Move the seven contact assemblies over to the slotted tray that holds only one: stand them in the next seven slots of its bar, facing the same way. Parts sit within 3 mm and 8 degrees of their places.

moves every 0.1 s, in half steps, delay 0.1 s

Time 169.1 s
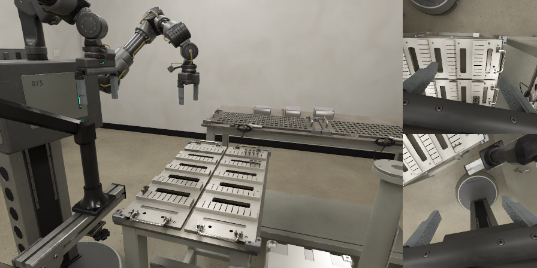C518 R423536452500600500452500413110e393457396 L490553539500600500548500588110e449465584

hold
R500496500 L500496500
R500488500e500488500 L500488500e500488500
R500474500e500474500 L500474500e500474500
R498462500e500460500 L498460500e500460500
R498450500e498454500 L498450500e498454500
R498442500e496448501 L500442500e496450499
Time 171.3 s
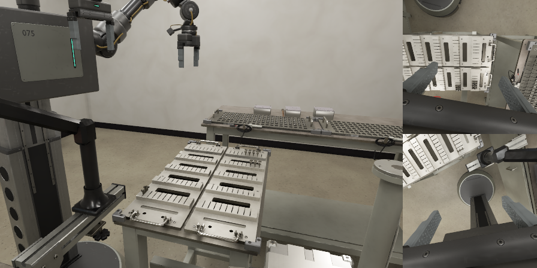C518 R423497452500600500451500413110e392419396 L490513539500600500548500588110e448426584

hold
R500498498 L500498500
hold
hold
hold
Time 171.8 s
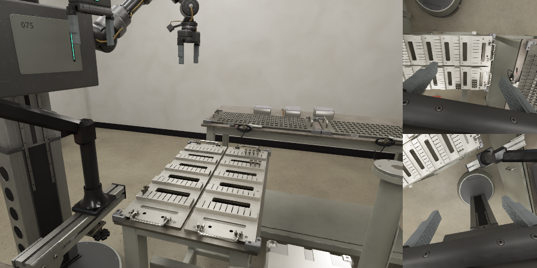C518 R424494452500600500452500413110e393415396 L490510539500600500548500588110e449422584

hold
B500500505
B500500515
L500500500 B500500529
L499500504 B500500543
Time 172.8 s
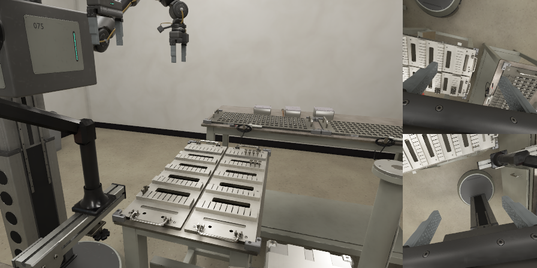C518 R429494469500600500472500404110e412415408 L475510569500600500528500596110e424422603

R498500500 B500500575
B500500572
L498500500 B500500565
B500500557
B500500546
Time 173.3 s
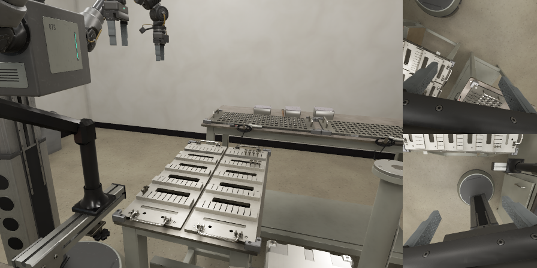C518 R431494491500600500499500400110e431415427 L448510598500600500501500600110e390422618

L501498496 B500500534
L503498497 B500500520
R503500497 L503498495 B500500505
R503500495 B502500492
L503500497 B505500479
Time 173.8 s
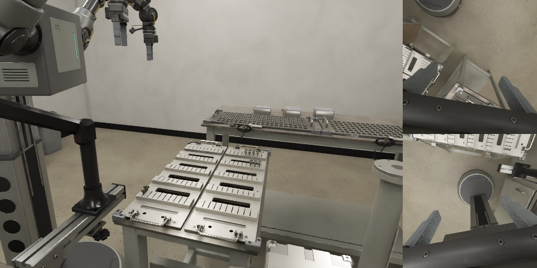C518 R430494499500600500509500400110e437415435 L435510608500600500490500600110e376422622

R503500497 B508500467
L507500498 B510500455
R503500497 B512499445
R501500496 B514499436
L501498494 B516499430
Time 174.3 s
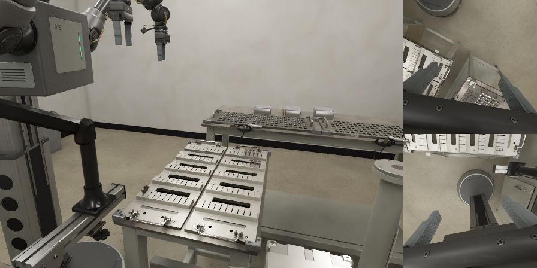C518 R435494489500600500496500400110e434415425 L455510596500600500503500600110e398422617

B517499427
B518499422
R500500498 B518499421
B518499421
B518499423
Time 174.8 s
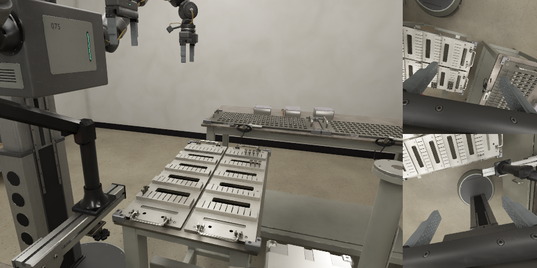C518 R442494465500600500469500405110e423415404 L490510563500600500530500595110e441422599

B517499428
B515499433
B513499442
B511499452
B509499462
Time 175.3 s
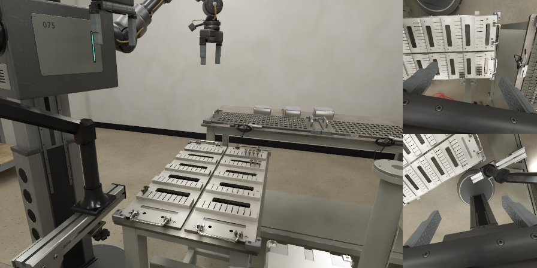C518 R442494442500600500446500416110e408415388 L514510524500600500554500584110e476422572

L499500506 B507500473
R499500504 B504500485
L499500506
hold
R499498504
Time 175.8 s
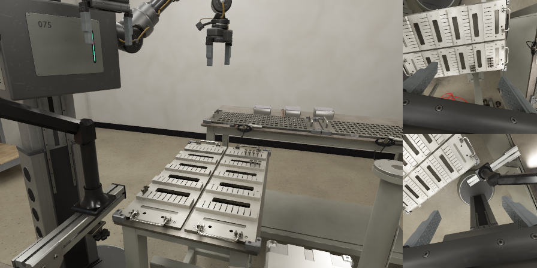C518 R441494434500600500439500421110e402415384 L520510510500600500561500579110e486422561

hold
hold
hold
hold
L501500504
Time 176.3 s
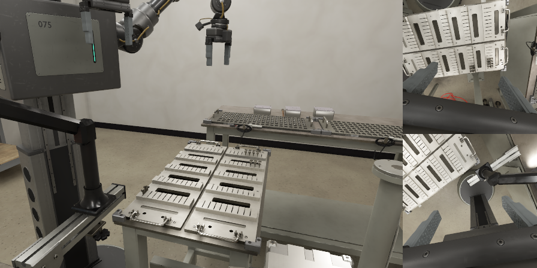C518 R441494435500600500439500421110e402415384 L519510511500600500561500579110e486422562

L505500512496502499500
L514500520494504499500
L520502527492506498500e491514531
L527504535490508498500e487516536
L529508542488510497500e487524546
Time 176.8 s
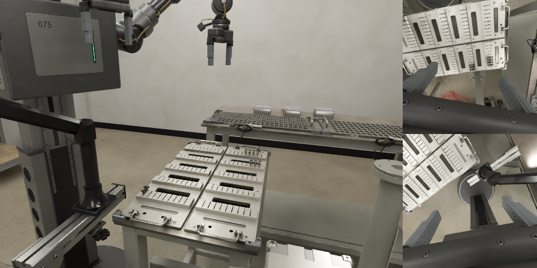C518 R441494435500600500439500421110e402415384 L522510514501600497563502578110e485424566

L531512551486512497500e487534553
L533520559484514496500e486542558
L536530564483516494500e485550562
L535540568483520494500e487558563
L531552567483524494500e489570563
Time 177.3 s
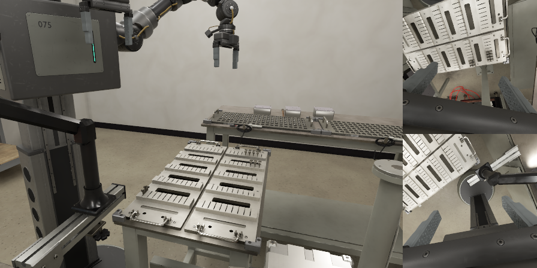C518 R441494435500600500439500421110e402415384 L530514527502599484571510570110e481433579

L529564567483528492500e494578558
L526578562484532490500e497586555
L522592553484536490500e503594548
L517604541484540490500e510600537
L513616530486544489500e516606527
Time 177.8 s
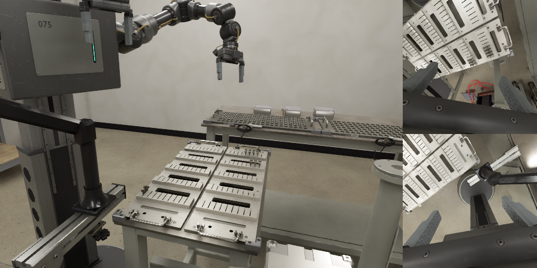C518 R441494435500600500439500421110e403415384 L537531542502595469586514548110e480453593

L511622515489550487500e523606514
L507626498489556485500e531602499
L504628482492560484500e538602486
L505624472492564482500e543594475
L505616462494568480500
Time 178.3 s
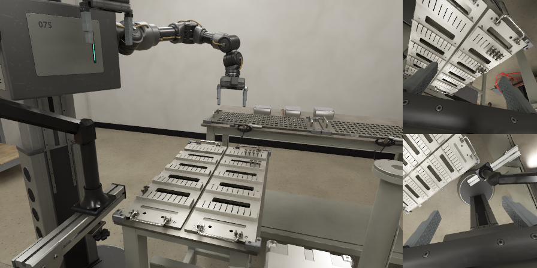C518 R441494435500600500439500421110e402415384 L539561545496591458600507506110e486478596

L506610456497572479500
L509600453501576478500e555562443
L513584454504576476500e560544436
L523568454504580474500e560530428
L526558459506580475500e555522427
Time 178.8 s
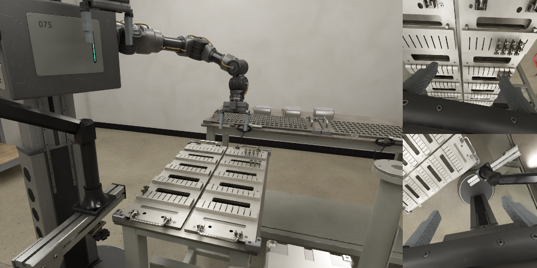C518 R441494435500600500439500421110e402415384 L541586535487591461585491449110e499495584

L533542467508576475500e552512428
L541528475510574476500e548500427
L547514483512570476500e546490429
L550502487514566477500e536480435
L553492492516560477500e530478441
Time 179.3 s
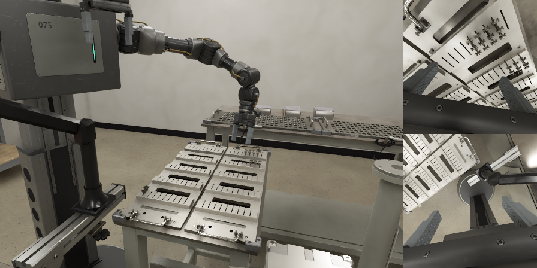C518 R441494435500600500439500421110e402415384 L550596527485596477534483407110e511497566

L554486497515554479500e527478447
L553480500514548483500e520476451
L549478503514542485500e516474459
L542476504513536487500
L534478504511528488500
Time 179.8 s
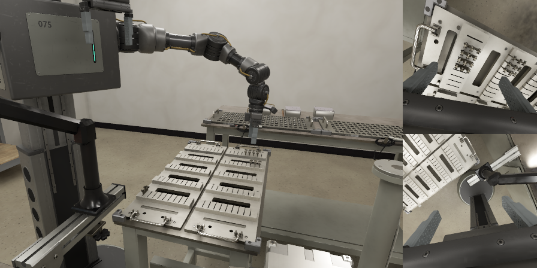C518 R441494435500600500439500421110e403415384 L563592526494600493488493401110e518492553

L526482502508520492500
L516488502505512495500
L508494502
L502498500
hold
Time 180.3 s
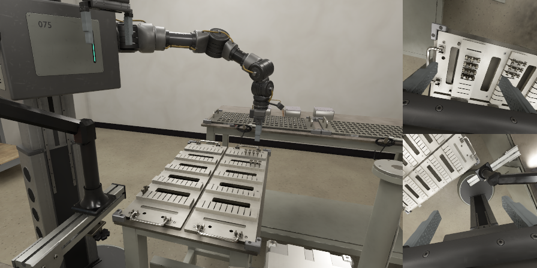C518 R441494435500600500439500421110e402415384 L569589527500600500472500404110e519489549

hold
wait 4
L499508498500500500460
L500518498500500500460
L500534498500500500460
L502542500500500500460
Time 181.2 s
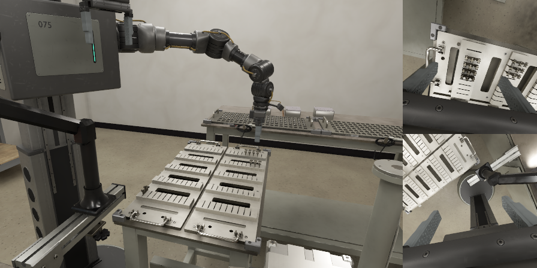C518 R441494435500600500439500421110e402415384 L569590527500600500472500404103e519490548

L501546502500500500465
L502540500
L500530498
L500518498
L500508500
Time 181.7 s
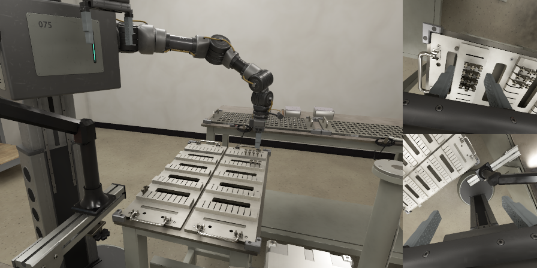C518 R441494435500600500439500421110e402415384 L569600527500600500472500404054e520496545

L500502500
hold
hold
L501506496502502499500
L502514490
L500526490
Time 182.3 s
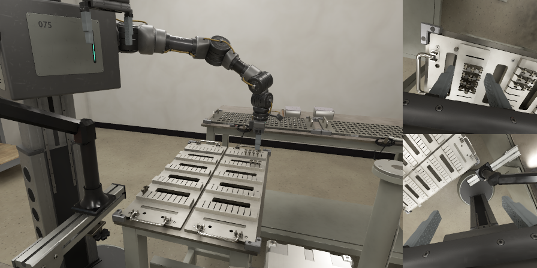C518 R441494435500600500439500421110e402415384 L569601526500600500472500404054e520497544

L500532492
L499530496
L500524498
hold
hold
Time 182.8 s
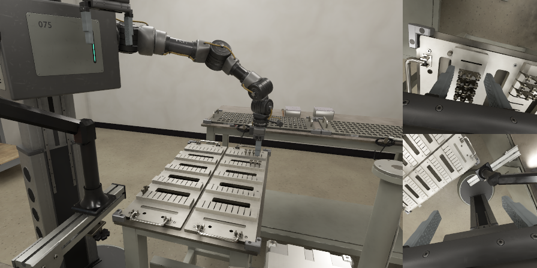C518 R441494435500600500439500421110e402415384 L569608525500600501471501404054e520502540

hold
L500500498500500500460
L500500500500500500460
L500500500500500500460
L498498500500500500460
L498498500500500500460
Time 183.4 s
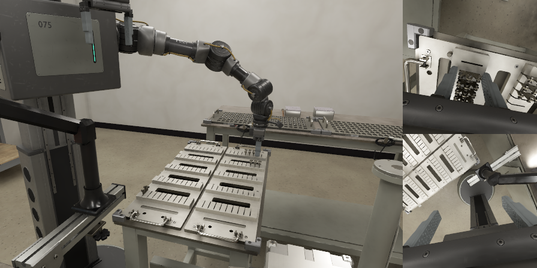C518 R441494435500600500439500421110e402415384 L570609525500600501471501404040e520502540

hold
L500494500
L500486500
L500470500
L496452499
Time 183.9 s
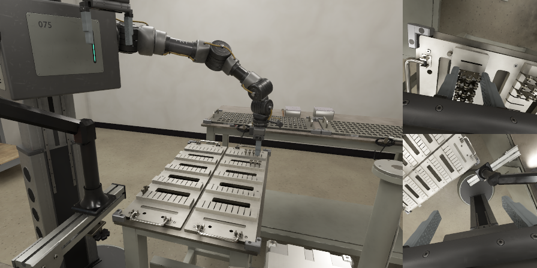C518 R441494435500600500439500421110e402415384 L569607525501600501471501404039e520501540

L483440486
L457442465
L433454445
L413474432
L406490422
